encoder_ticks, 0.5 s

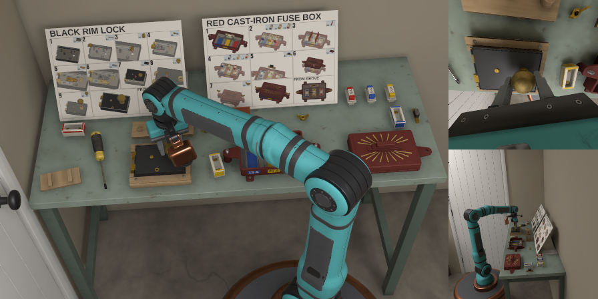R joints -69 -7 109 0 77 -150, 253 489 87, 1 0 -100, 62 -79 0, 44. Camera -770 -70 1521, 58 22 -78, 31 -95 -4
1267,1973,3289,2044,2926,347,44

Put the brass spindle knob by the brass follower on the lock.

1267,1974,3289,2044,2927,441,34
